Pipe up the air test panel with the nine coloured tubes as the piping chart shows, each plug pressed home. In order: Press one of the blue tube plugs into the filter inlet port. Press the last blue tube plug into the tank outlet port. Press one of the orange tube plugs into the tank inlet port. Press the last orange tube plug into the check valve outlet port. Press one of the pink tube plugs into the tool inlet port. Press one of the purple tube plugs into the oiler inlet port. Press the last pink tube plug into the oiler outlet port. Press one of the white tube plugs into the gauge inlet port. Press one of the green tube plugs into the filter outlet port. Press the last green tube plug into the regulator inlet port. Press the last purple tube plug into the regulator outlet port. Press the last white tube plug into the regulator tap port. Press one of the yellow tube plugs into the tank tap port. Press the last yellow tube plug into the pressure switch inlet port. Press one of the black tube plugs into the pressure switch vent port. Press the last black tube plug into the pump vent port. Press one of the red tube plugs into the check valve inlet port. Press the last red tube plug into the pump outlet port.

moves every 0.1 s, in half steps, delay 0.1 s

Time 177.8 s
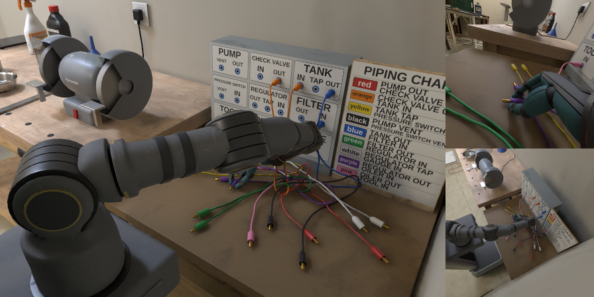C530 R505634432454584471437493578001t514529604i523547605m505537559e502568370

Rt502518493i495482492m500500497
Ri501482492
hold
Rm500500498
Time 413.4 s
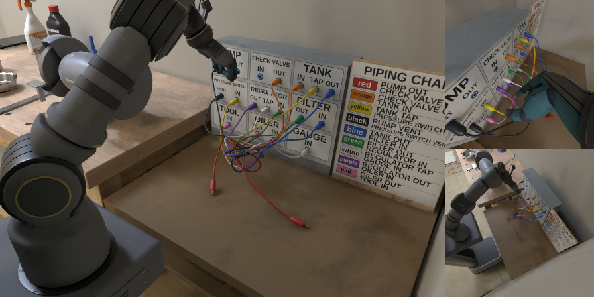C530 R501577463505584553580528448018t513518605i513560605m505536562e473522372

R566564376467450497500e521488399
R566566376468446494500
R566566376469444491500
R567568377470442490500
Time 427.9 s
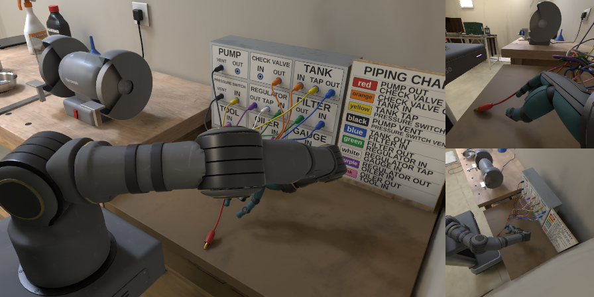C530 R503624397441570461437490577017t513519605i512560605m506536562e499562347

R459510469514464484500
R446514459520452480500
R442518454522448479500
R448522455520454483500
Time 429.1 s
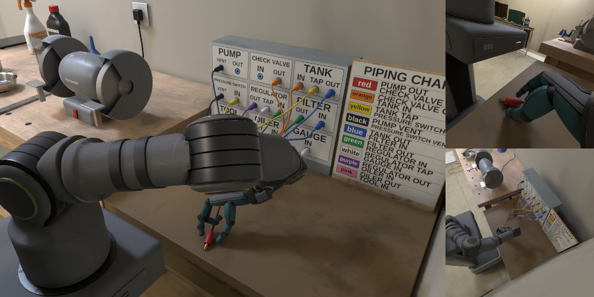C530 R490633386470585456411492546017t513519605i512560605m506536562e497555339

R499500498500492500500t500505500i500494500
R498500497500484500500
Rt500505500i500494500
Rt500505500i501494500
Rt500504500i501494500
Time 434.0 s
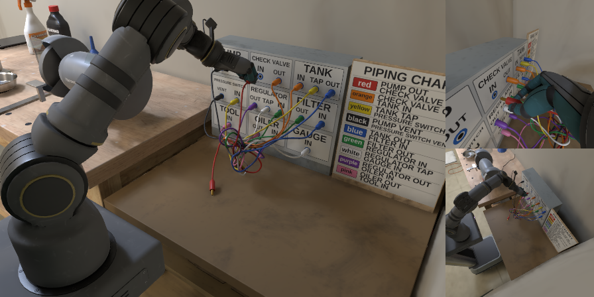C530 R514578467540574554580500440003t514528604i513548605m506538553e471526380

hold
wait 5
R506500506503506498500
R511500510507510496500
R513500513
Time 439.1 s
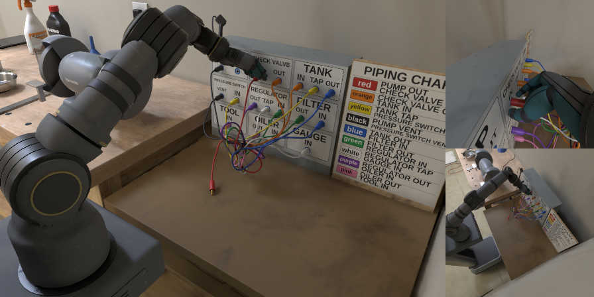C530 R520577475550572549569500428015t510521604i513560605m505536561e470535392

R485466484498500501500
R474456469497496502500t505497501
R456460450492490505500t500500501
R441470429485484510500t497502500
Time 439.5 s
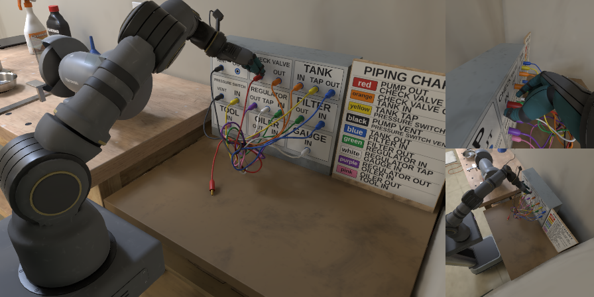C530 R517572472549572549571500429020t517516605i513560605m505536562e469529387

R425490408476476515500t496503499e483428409
R414508394469470518500e472426399
R410526384465466520500e458430396
R411538381462464519500
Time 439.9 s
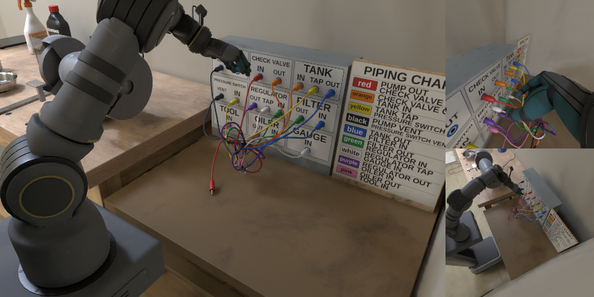C530 R504570457537582545580497440017t513519604i513560605m505536562e465516371

R418554382461464520500
R426566386458464520500e426458424
R439578399461466517500e452476443
R454586416465468515500e484490460
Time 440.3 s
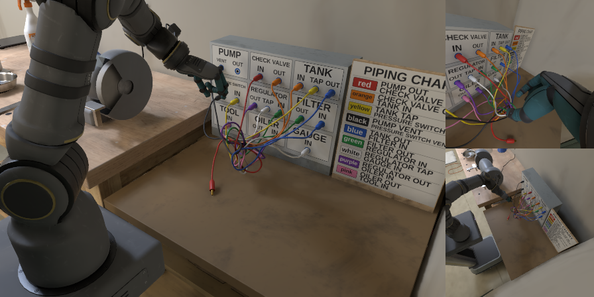C530 R489580437520593531591494460017t513519604i513560605m505536562e453508357

R474592441474474512500e501498487
R491598463481478507500e517506513
R504600483486480504500e539518532
R509602492489482505500e563530540
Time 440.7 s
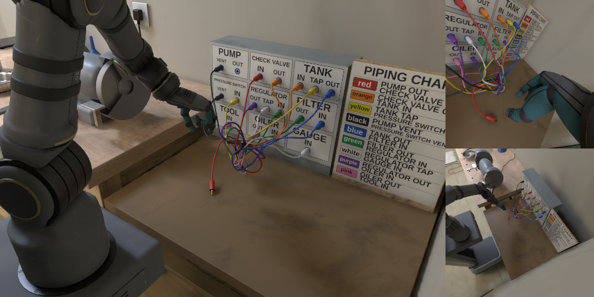C530 R485596426511598519597494475017t513519604i513560605m505536562e455509357

R512600497490484504500e574538543
R512592497492486503500e571542541
R509572499494488502500
R506550498
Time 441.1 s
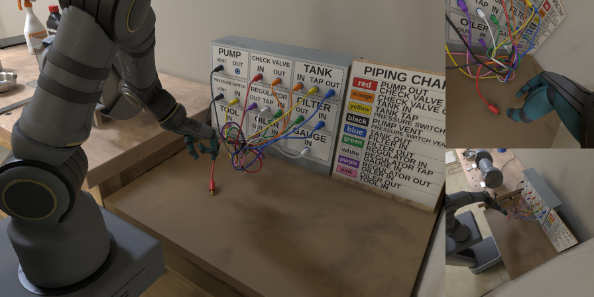C530 R486612426507599514599495485017t513519604i513560605m505536562e467515364

R504526500
R503512498500498500500
R502502499
hold
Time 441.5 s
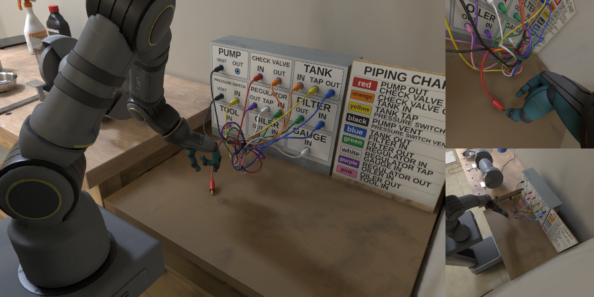C530 R487617425507599514599495487017t513519604i513560605m505536562e469517366

hold
R504508502t500502500i500498500
R507518507500498500500t500503500i500496500
R511534514500496500500t501509498i501490498m500500498
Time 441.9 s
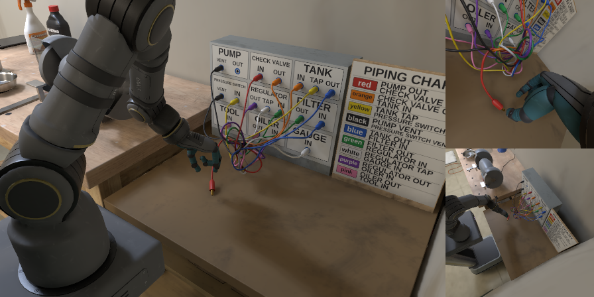C530 R487618425507599514599495488016t513520604i513559605m505536562e470518366

R512546519500494500500t500501500i500497500m500501500
R513552518500494500500i500501500
R511550514
R506542510i500503500m500500501
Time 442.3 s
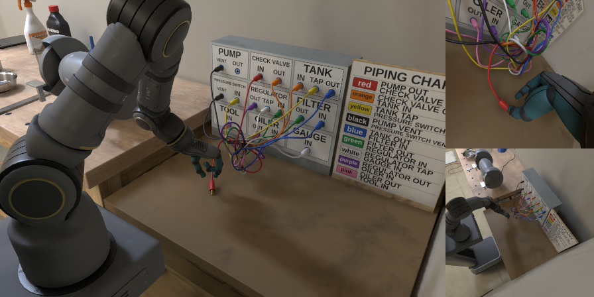C530 R489626428506599513599495491012t513522604i513556605m505537562e475524371

R503534505500498500500
R501526502
R502518499
hold
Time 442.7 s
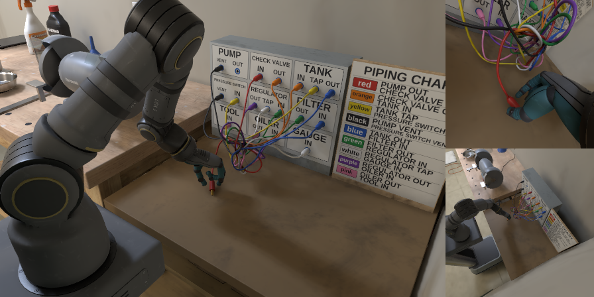C530 R489631429506599513600495492014t513521604i513558605m505537563e478528374

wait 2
Rt500503500i500498500
Rt500505500i500496500
hold
Rt500504500i500496500
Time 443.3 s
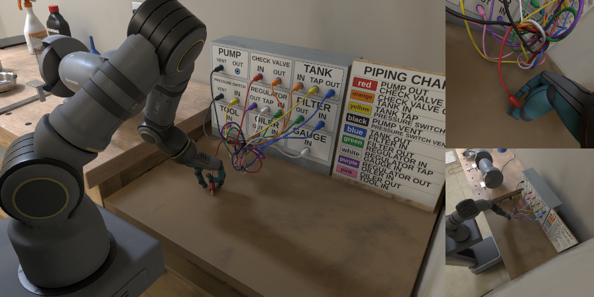C530 R489632429506599513600495492010t513524604i513555605m505537563e478528374

Rt500504500i500496500
Ri500496500
Rt500504500i500496500
Rt500502499i500497499
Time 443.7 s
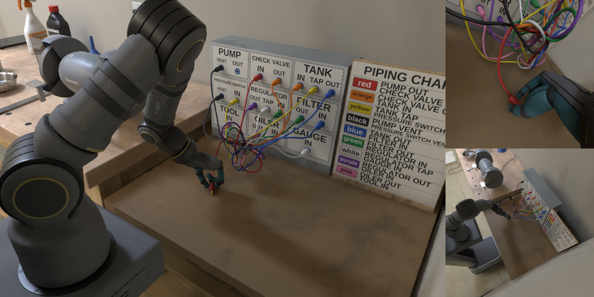C530 R489632429506599513600495492005t513527604i513552605m505537563e478528374

Rt501510497i502490497m500500498
Rt502517493i503483493m500500497
Rt502519492i503482492
Rt502519492i503482492m500500497
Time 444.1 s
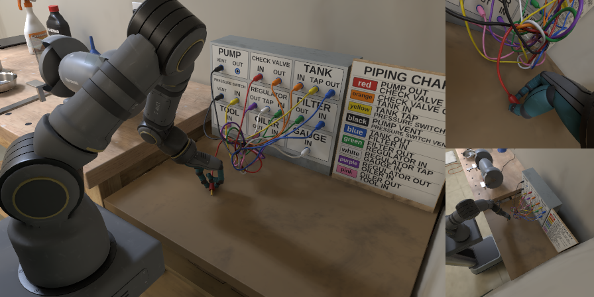C530 R489632429506599513600495492002t513529604i513550605m505537561e478528374

Rm500500497
hold
Rm500500497
hold
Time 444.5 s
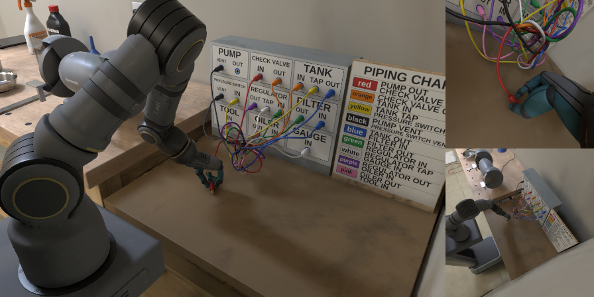C530 R489632429506599513600495492001t513530604i516550605m505537557e478528374

hold
R500496500t503518493m500500498
R497490499500502500500
R487484494500508500500
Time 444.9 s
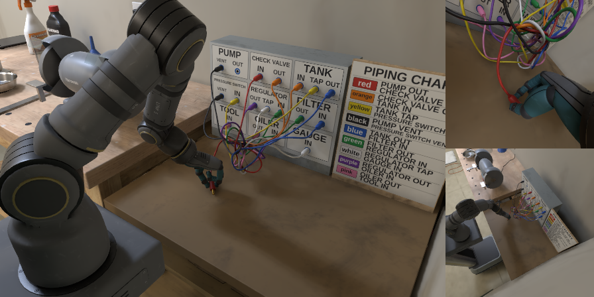C530 R489632429506599513600495492001t513530604i516550605m505537555e478528374

R476480489498518501500m500501498e494494502
R459482483497528499500
R447484479496538500500
R437490476496544500500
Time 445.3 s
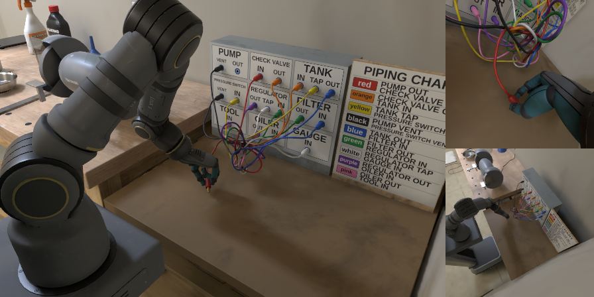C530 R485629427508599512598495481002t513530604i516550605m505538553e476527376

R435492475494546502500t504518493i500481492
R433494476495546503500
R434496478495544503500
R435500480497544502500t506518493i494481491
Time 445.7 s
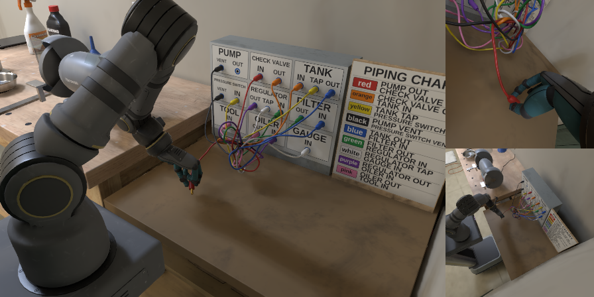C530 R474628423509599508589495456000t512531603i525547605m505538553e474528381

R436502481497544502500i492481490
R437502483497544502500t509517493e496524531
R437500483497542502500i501481492e497524528
R442500483497540502500t503519492i502483492
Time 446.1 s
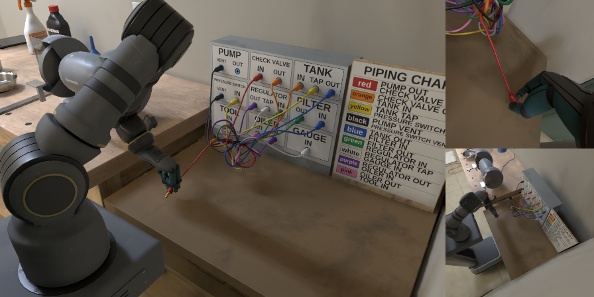C530 R463628420510599504575495434002t518529604i514549605m505538553e473532387

R445500485497536502500
R456502487498530501500t497518493i503484493
R469502491499522503500
hold
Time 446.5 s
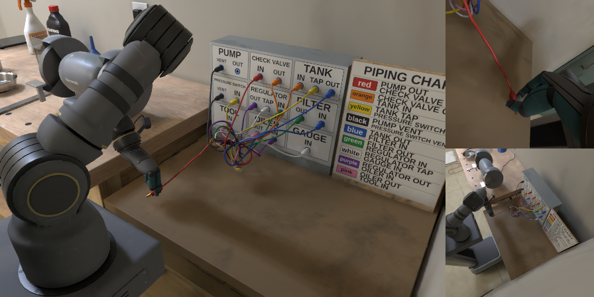C530 R454628417510600500560494420001t520530604i513549605m505538553e471534390

R493500497t496518493i503483493
hold
hold
R500500500500500500500
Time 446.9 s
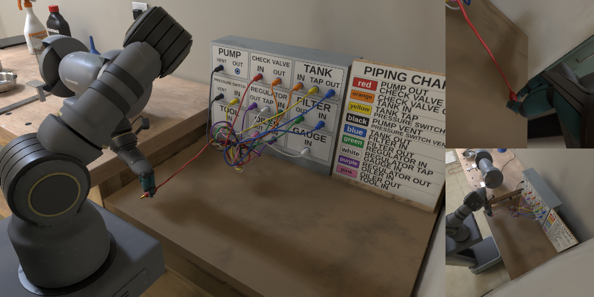C530 R452628417509600500557495418002t518530604i513550605m505538553e472535390

hold
hold
Rt497518492
hold
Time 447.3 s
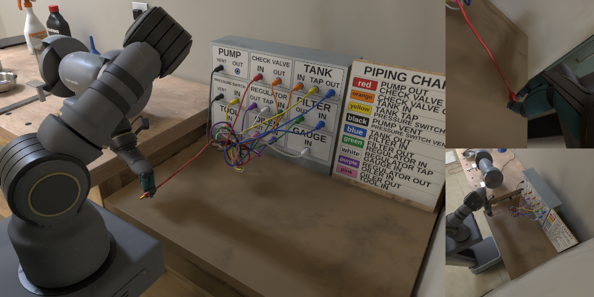C530 R452628417509600500557495418002t517530604i513550605m505538553e471535391

hold
R502500503500502500500
R505500508500504500500
R508500521500508500500
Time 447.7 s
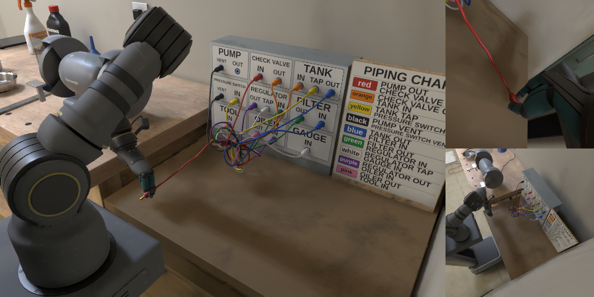C530 R452628417509600500557495418002t515529604i513550605m505538553e471535391

R514500534500512500500
R517500546500516500500
R523500554500518500500
R522502557500520500500
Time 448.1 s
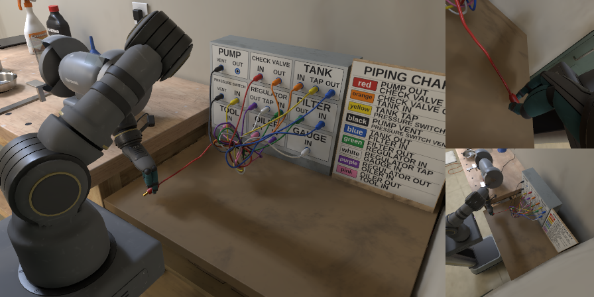C530 R454628423509600499551495414002t514529604i513550605m505538553e471538393

R524502556500520500500t500518493i503481492
R520504551502518499500
R520508547502516499500
R517512539502512499500
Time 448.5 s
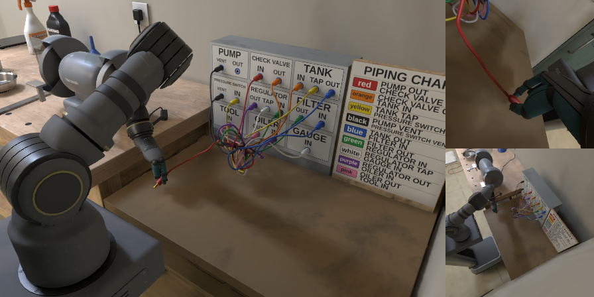C530 R458629432509600498541494409000t509531603i522547605m505538553e470543398

R516516530500510500500t509516494
R514514522500508500500t508514495i493487494
R510510515
hold
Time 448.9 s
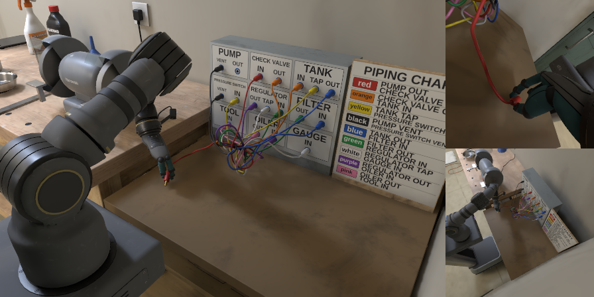C530 R460631438508600497535494406000t506534602i521548605m505538553e470547400

R502502503i498482491
R501500502503500501500
hold
R502498499t506517494
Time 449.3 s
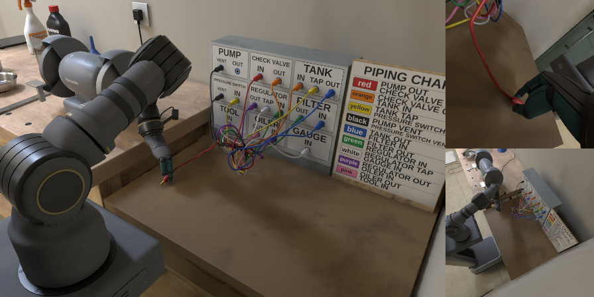C530 R461632438508600497534495406001t508530603i514549605m505538553e470547400

hold
Rt504518493i503483493
Rt502509497i501492497
Rt501500500i499500500
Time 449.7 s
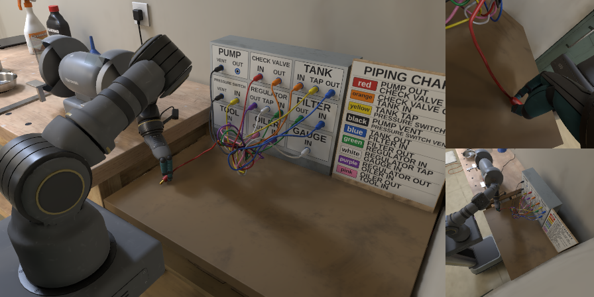C530 R461632438508600498534495406000t507531603i518548605m505538553e470547400

Rt501497501i496502500
Ri499502500
Rt501498500i499502500
Rt501497500i499503500
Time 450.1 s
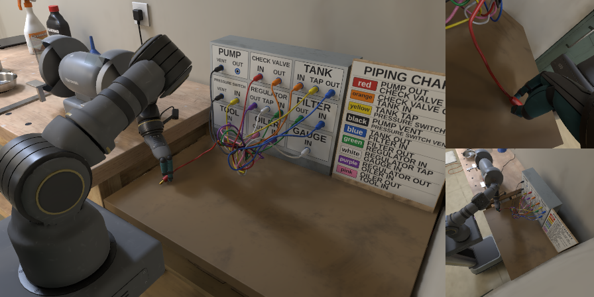C530 R461632438508600498534495406005t507528604i515552605m505538553e470547400

Rt503491500i499508500m500499504
Rt504492500i499507500m500498506
Ri499505500m500499507
Rm500500505
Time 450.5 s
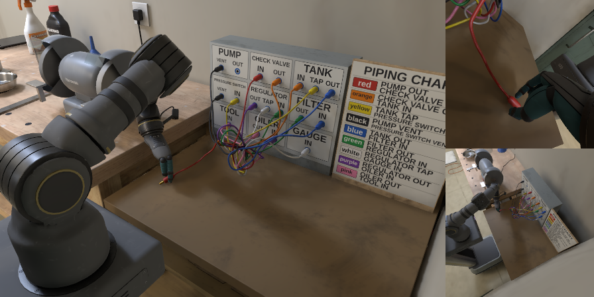C530 R461632438508600498534495406015t511520604i513559605m505536557e470547400

Rt501499500m500500504
Rm500500502
Rm500500502
hold
R499494498t501500500
R497486499
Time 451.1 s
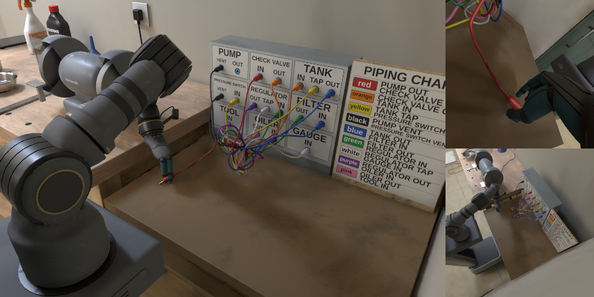C530 R461632438508600498534495406017t512519604i513560605m505536562e470547400

R493472497
R490456495
R490440492501494497500
R496432490502484492500e495456477
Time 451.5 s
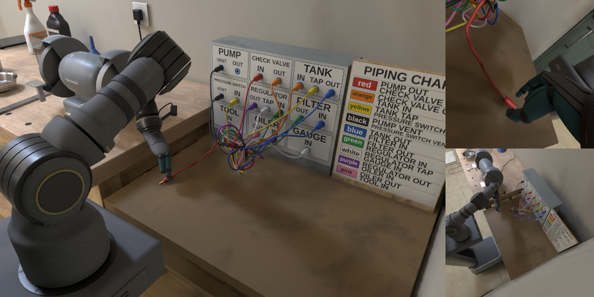C530 R459627438508600498535495406017t513519604i513560605m505536562e469543398

R506432491505468485500
R516436495509452480500
R518446503514438477500
R516458511517430475500
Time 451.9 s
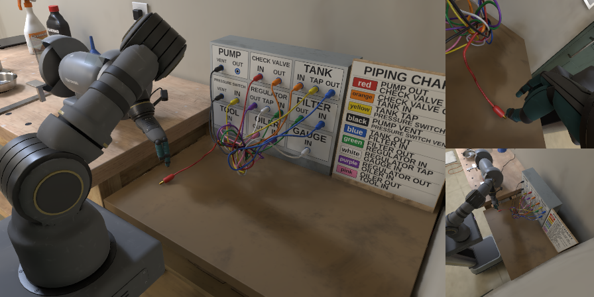C530 R461616437517599504552495415017t513519604i513560605m505536562e467533393

R513470520519424478500
R511480529520422480500
R510486534519420485500e494460457
R509488537519418488500e500462451
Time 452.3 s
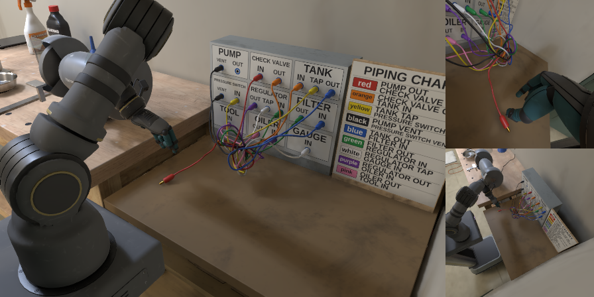C530 R463610441523594525583495445017t513519604i513560605m505536562e464525386

R512488537517416494500e503462441
R514486541517416497500e503462434
R517486541513416499500e504466429
R518486540512416500500e506472427
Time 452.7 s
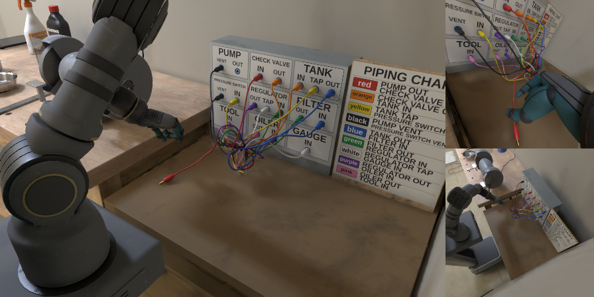C530 R464608449510590542599494490017t513519604i513560605m505536562e465519376

R518488536510416501500e508478426
R518488529508414502500e514484429
R517494515505414504500e523496431
R514498503504414502500e537508432
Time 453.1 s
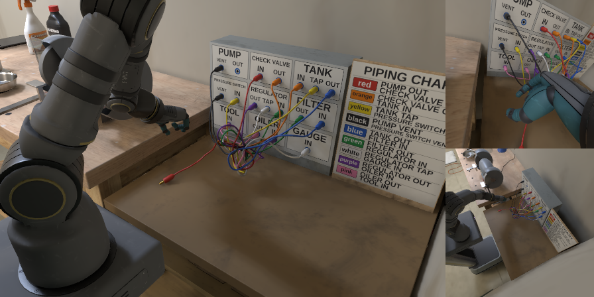C530 R466606455487588546592493538017t513519604i513560605m505536562e467516364

R511508488502416503500e556526431
R508516476503416501500
R509522469501416502500
R506528465503414501500
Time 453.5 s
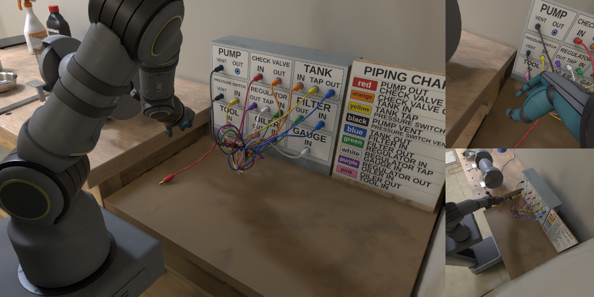C530 R467608453466588534562493578017t513519604i513560605m505536562e477521354

R504530462501414502500
R503532463500414500500
R501532464500418500500
R500530467500424500500
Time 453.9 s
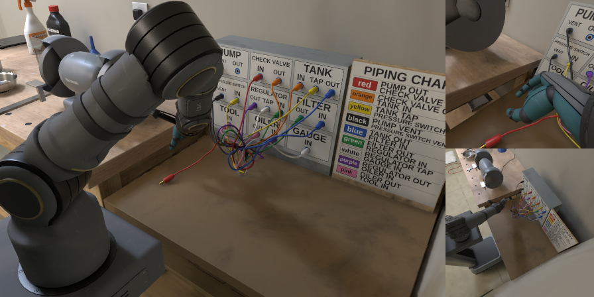C530 R466613446454588514517493598017t513519604i513560605m505536562e486530350

R501526471500438500500
R502520480500454500500
R500512488500470500500
hold
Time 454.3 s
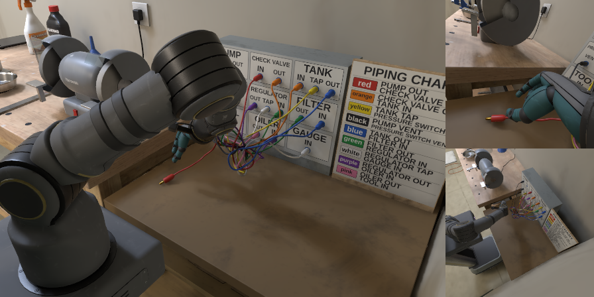C530 R466618441453588498482493598017t513519604i513560605m505536562e490536352

hold
hold
R500502500500500500500
R497512499500492500500
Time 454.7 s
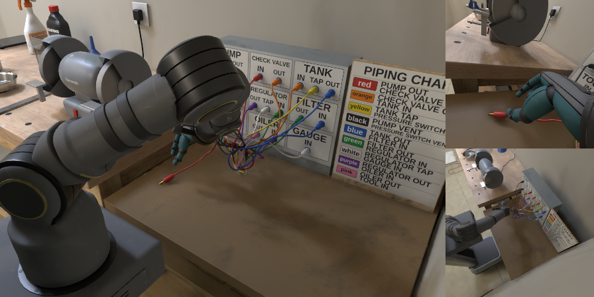C530 R466618440453588495477493597017t513519604i513560605m505536562e490537353

R492528498501482502500
R486548497499470503500
R481560496499464503500
R482560495499470503500
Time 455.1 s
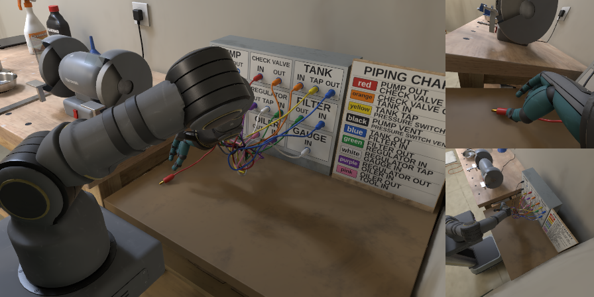C530 R464625439453587489464492593017t513519604i513560605m505536562e493543357

R485550495499480503500
R491536496
R493524497500496500500
hold
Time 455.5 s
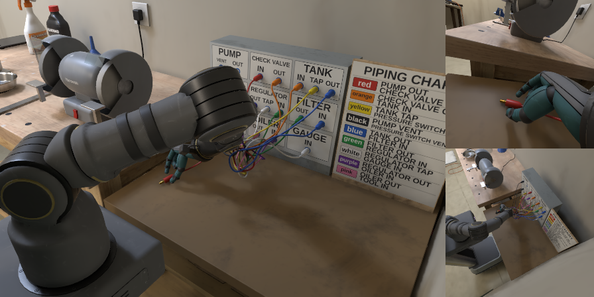C530 R462632439453587484456492589017t513519604i513560605m505536562e495549361

hold
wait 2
Rt500504500i500495500
hold
Ri500495500
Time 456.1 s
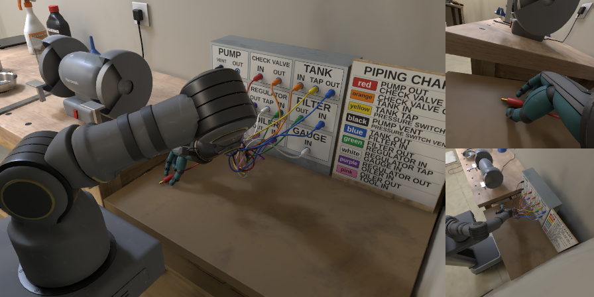C530 R462633439453587484455492589015t513520604i513558605m505536562e495549361

Rt500503500i500495500
Rt500503500i500495500
Rt500503500i500495500
Rt500503500i501494500
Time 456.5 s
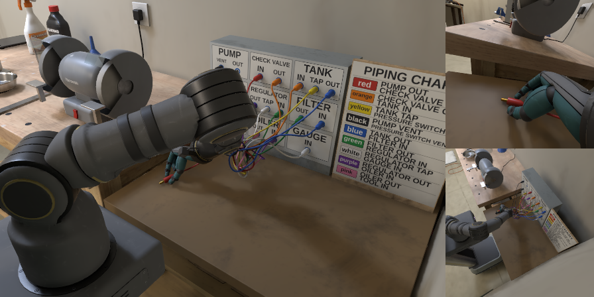C530 R462633439453587484455492589008t513524604i513552606m505536562e495549361

Rt500503500i501494500
Rt500504500i501494500
Rt500503499i501495498
Rt501511497i502488495m500500498
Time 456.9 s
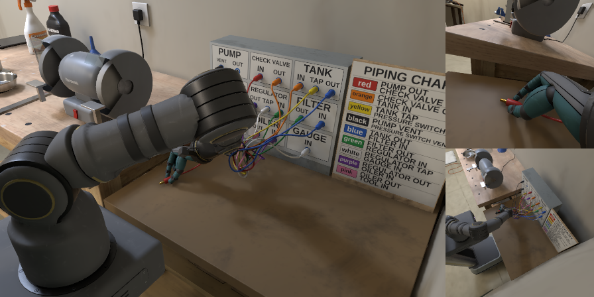C530 R462633439453587484456492589005t513525605i514548606m505536562e495549361

Rt501518493i503482491m500500497
Rt502520492i503482491
Rt502521492i503482491m500500497
Rt503520493m500500497
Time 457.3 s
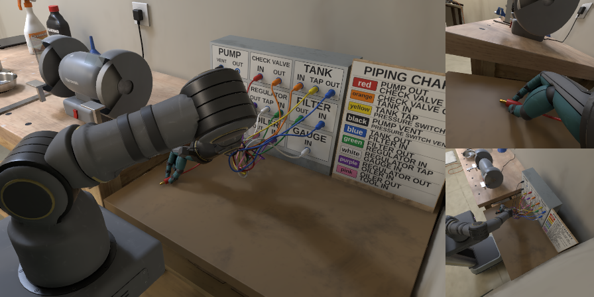C530 R462633439453587484455492589002t512527604i515546605m505536560e495549361

hold
Rt504520493i503482492m500500497
hold
R500496500
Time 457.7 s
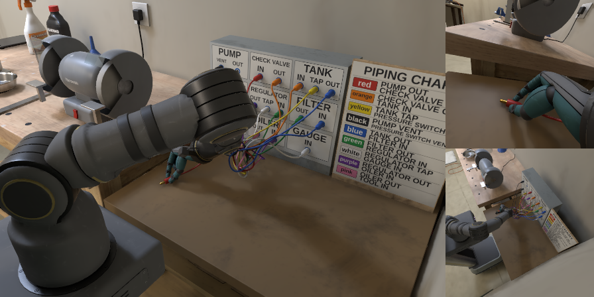C530 R462633439453587484455492589002t512527604i514546605m505537556e495549361

R500490500m500500498
R500476500498506501500
R502456499498514504500
R503432498494526509500t503516495i502484493m500501498
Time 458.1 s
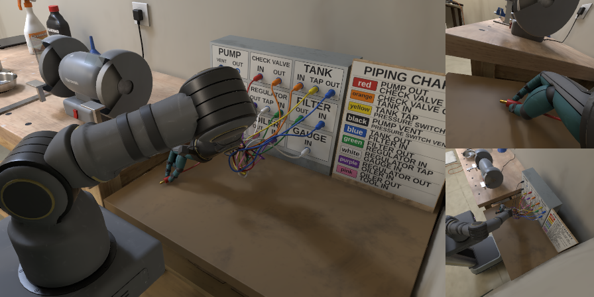C530 R462630439453587485457492590001t512528604i514546605m506537554e494546360

R507412496492540514500t503510497i501490496
R510396496492552517500t503508498i500492497
R515388502495564518500t503510497i500489496
R520384509497570518500t503512496i501487495
